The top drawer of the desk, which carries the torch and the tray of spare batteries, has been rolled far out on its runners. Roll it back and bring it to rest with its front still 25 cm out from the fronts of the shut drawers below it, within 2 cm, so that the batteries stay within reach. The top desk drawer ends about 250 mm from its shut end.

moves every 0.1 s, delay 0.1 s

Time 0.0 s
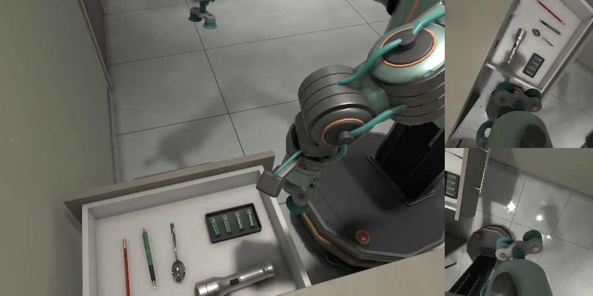C552 R483608428494599489425503566040e544529477 L519608313488599503450492586040e593526342

hold
R499504494499502500500
R497510485498506500500
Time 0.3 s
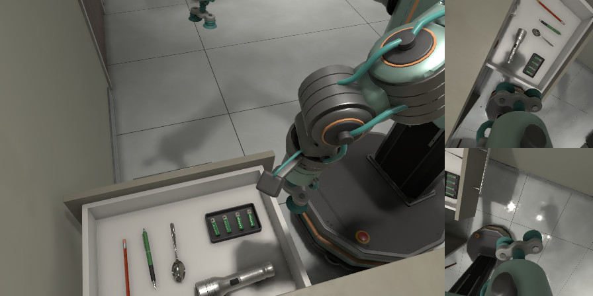C552 R483608427494599489425503566040e544529477 L519608313488599503450492586040e593526342

R493518475497510501500
R491524466497514501500
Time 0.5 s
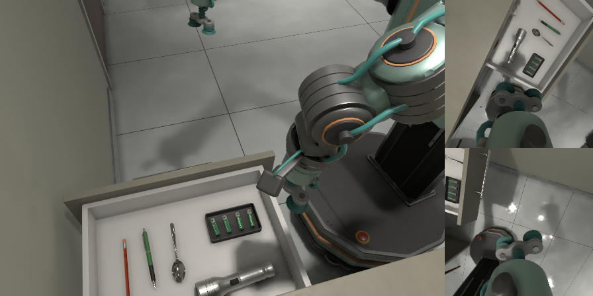C552 R482610423494599487429504570040e542530476 L519608313488599503450492586040e593526342

R489528461496516501500
R489530459495517502500
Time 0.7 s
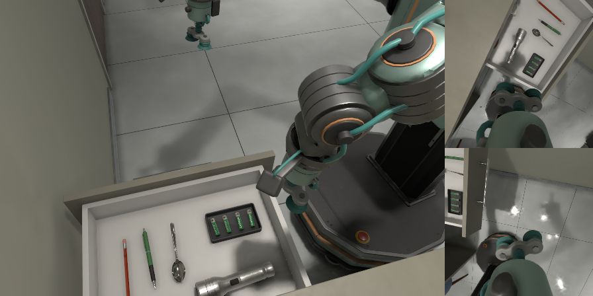C552 R480616415492599486437506578040e537533472 L519608313488599503450492586040e593526342

R489531458494518502500
R489533457494518502500
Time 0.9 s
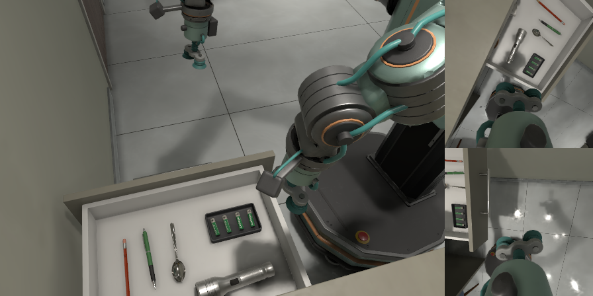C552 R478623407489598484448508585040e533538467 L519608313488599503450492586040e593526342

R488533458495518502500
R488534458495518502500
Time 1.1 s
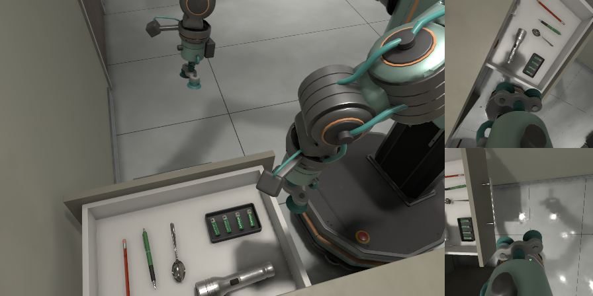C552 R476628400486597482456510589040e528543461 L519608313488599503450492586040e593526342

R488535460495518502500e481537472
R487536461494518502500e477550477
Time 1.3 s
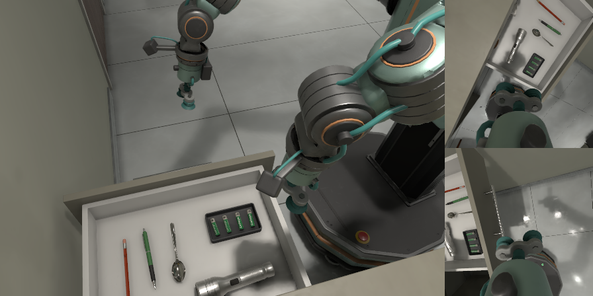C552 R473637388482597481472514595040e524550454 L519608313488599503450492586040e593526342

R486537466494517502500e477558482
R487537474495516501500e482556484
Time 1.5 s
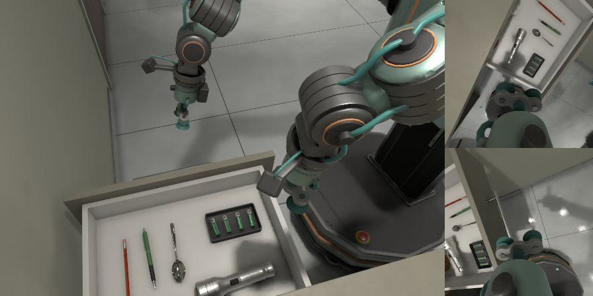C552 R470643382480596480481516597040e520560449 L519608313488599503450492586040e593526342

R493536481497511501500e489546485
R500535484499505501500e495534485
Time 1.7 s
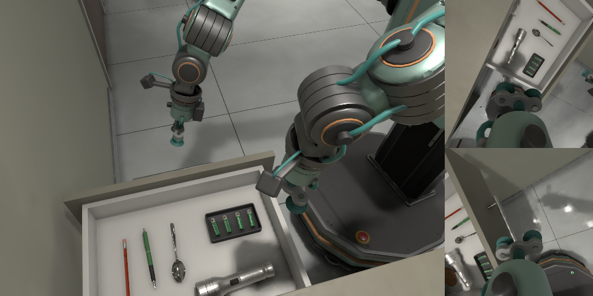C552 R467651376477595479493520598040e516572445 L519608313488599503450492586040e593526342

R503526485
R504515485
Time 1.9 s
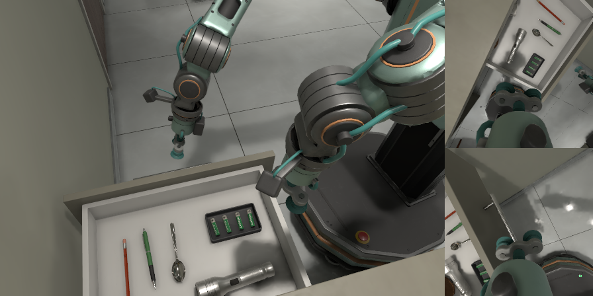C552 R467659373476595479497521598040e514580442 L519608313488599503450492586040e593526342

R503507489
hold
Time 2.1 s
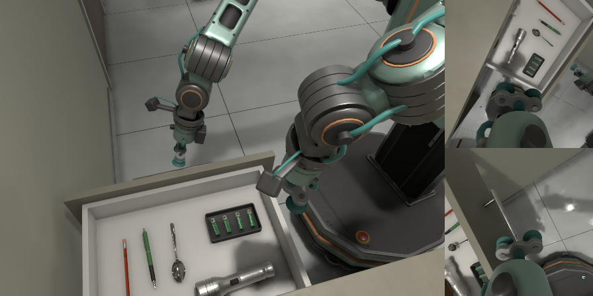C552 R468663369476595479497521598040e515582438 L519608313488599503450492586040e593526342

R500499499
hold
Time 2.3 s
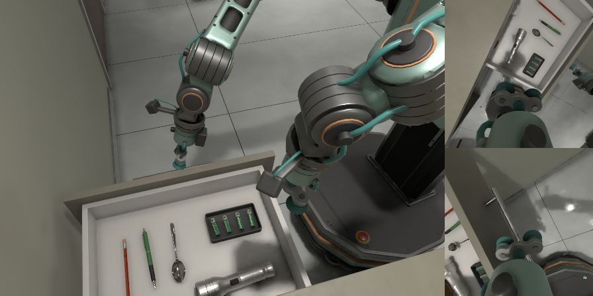C552 R468663368475595479497521598040e515583437 L519608313488599503450492586040e593526342

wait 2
R501500497
R502500493
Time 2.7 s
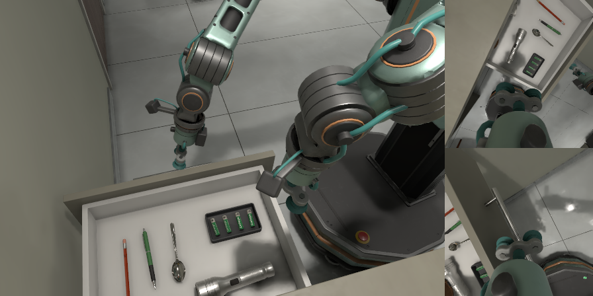C552 R468663368475595479497521598040e515583437 L519608313488599503450492586040e593526342

R504500489
R504500487
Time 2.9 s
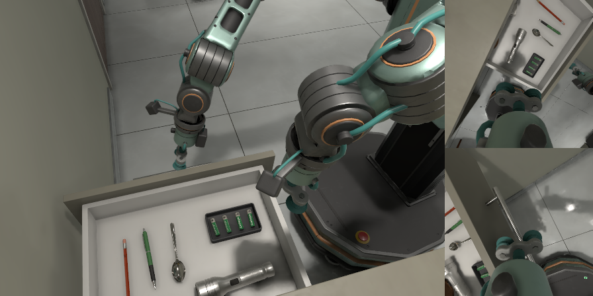C552 R468663367475595479497521598040e516583436 L519608313488599503450492586040e593526342

R505500482499500500500
R507500475498499500500e505509484
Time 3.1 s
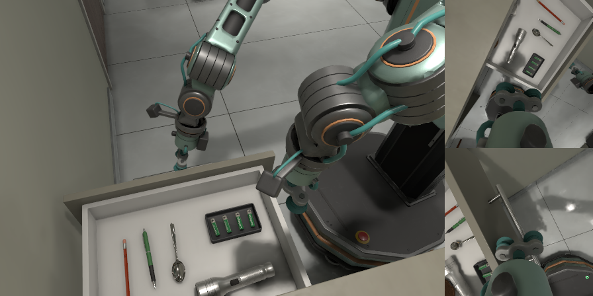C552 R469663365475595479497521598040e516583434 L519608313488599503450492586040e593526342

R509500467497499501500e506515480
R510501464497499501500e509517473 L500501499
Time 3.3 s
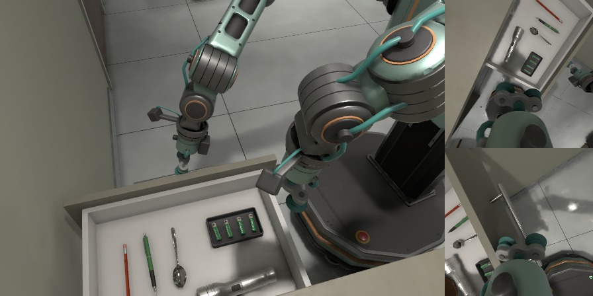C552 R471662360475594478497522597040e517585431 L519608314488599503450492586040e593526342

R510501464e512515472
R509501467498499500500e513516472
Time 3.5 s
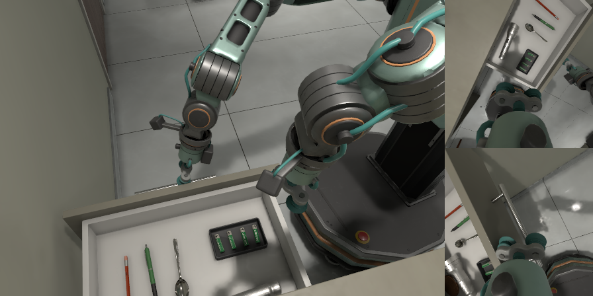C552 R472662355475594476497524597040e519588426 L519608313488599503450492586040e593526342

R508501471498499500500e512513476
R507501475498499501500e512508479
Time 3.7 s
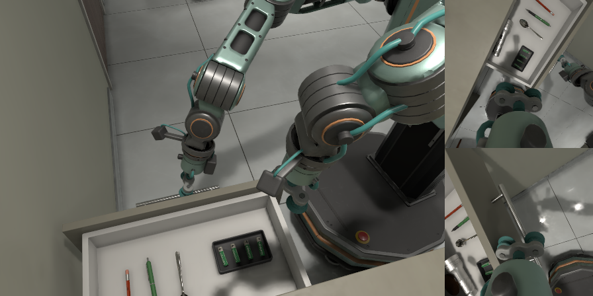C552 R474663348474593475496525597040e521591420 L519608313488599503450492586040e593526342

R506501479498499501500e510506483 L500500499
R506500482
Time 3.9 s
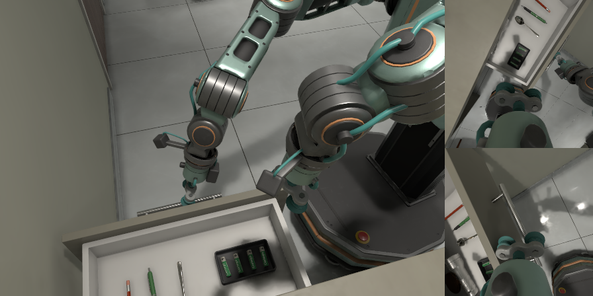C552 R475663341474593472496527596040e524593416 L519608314488599503450492586040e593527342

R505500485499499500500
R504501489
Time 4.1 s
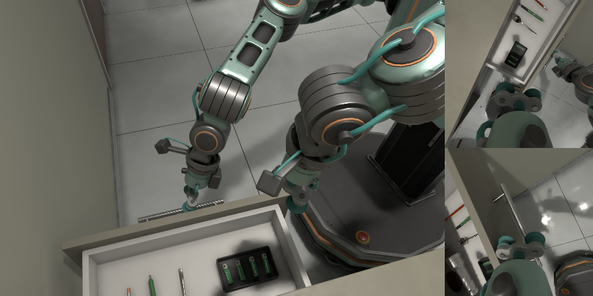C552 R476663338474592471495529596040e526594413 L519608313488599503450492586040e593526341

R502501492 L500500500
R501500494
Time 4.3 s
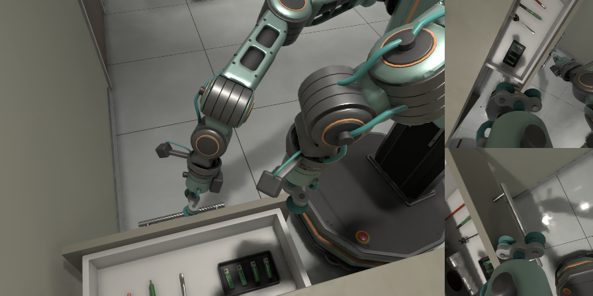C552 R477663336474592471495529596040e527595410 L519608313488599503450492586040e593526341

hold
hold
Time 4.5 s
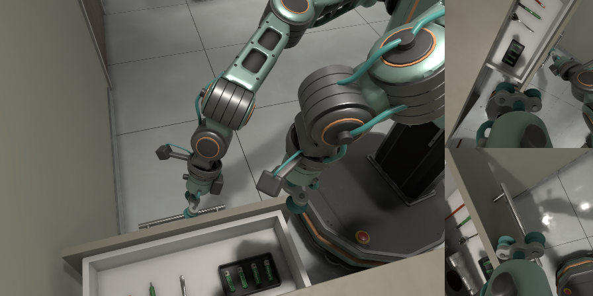C552 R477663334474592470494529596040e529595409 L519608313488599503450492586040e593526341

R501501499
hold
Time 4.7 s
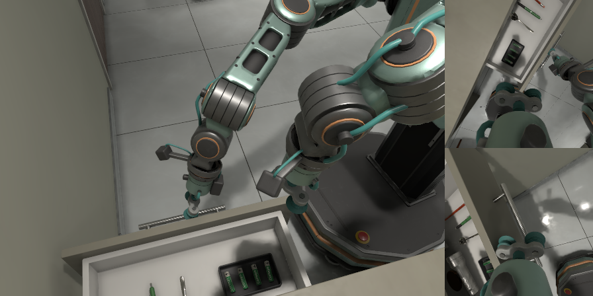C552 R477663334474592470494529596040e529595409 L519608313488599503450492586040e593526341

hold
R498499510
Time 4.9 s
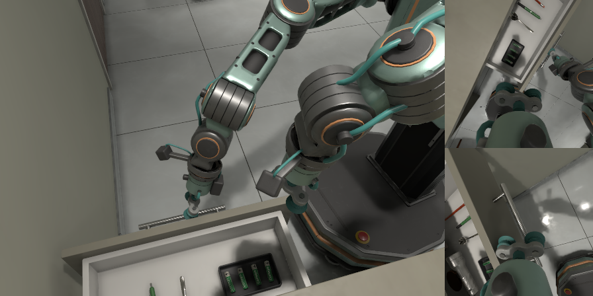C552 R477663334474592470494529596040e529595409 L519608313488599503450492586040e593526341

R494496523
R490488536
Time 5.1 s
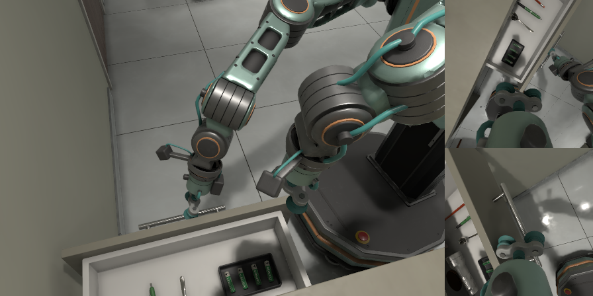C552 R477663335474592471494529596040e527595411 L519608313488599503450492586040e593526342

R490481540
R492478534
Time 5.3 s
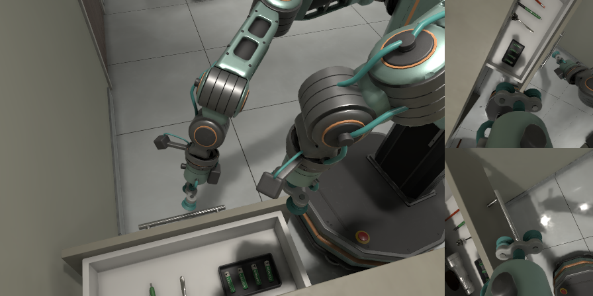C552 R475661343474592471494529596040e522592420 L519609313488599503450492586040e593526341

R494480523
R497488511
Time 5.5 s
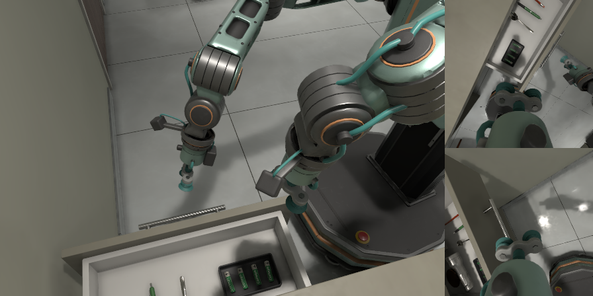C552 R473656350474592470494529595040e517589428 L519608313488599503450492586040e593526341

R499496504
R499499501500500500500
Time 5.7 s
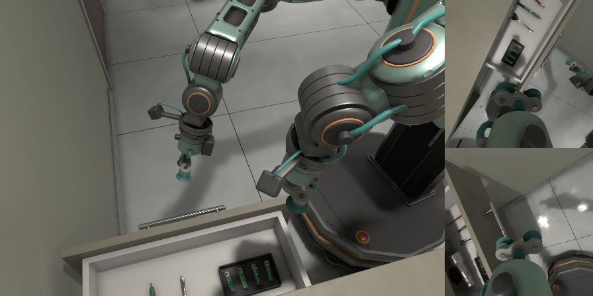C552 R473653353474592470494529595040e516587431 L519608313488599503450492586040e593526341

R500500500
hold
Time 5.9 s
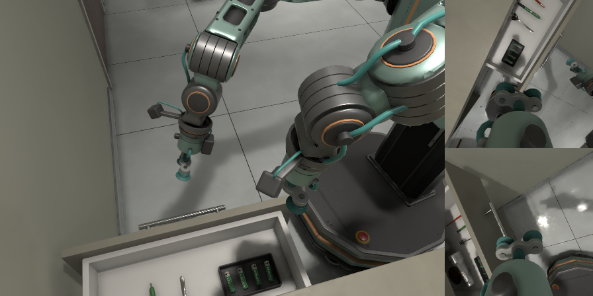C552 R472653353474592470494529595040e516587432 L519608313488599503450492586040e593526341

hold
hold
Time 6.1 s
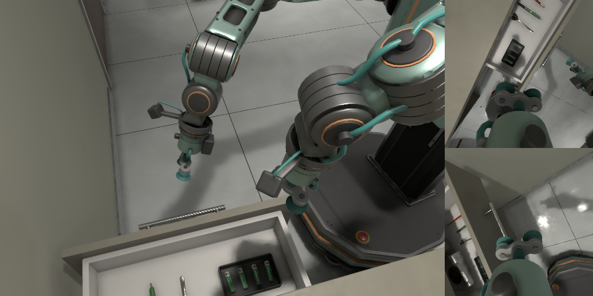C552 R472653353474592470494529595040e516587432 L519608313488599503450492586040e593526341

hold
hold
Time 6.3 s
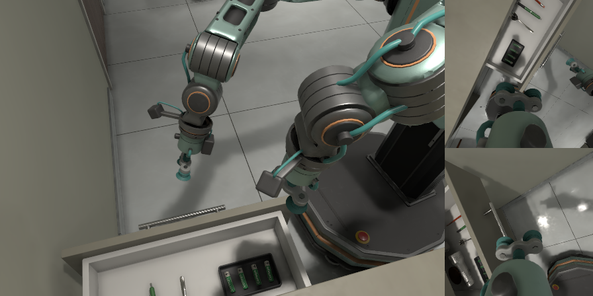C552 R472653353474592470494529595040e516587432 L519608313488599503450492586040e593526341

hold
hold
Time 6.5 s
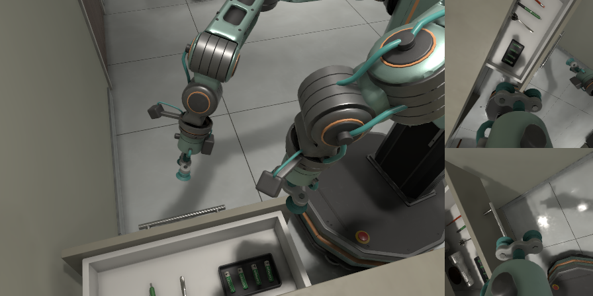C552 R472653353474592470494529595040e516587432 L519608313488599503450492586040e593526342

done
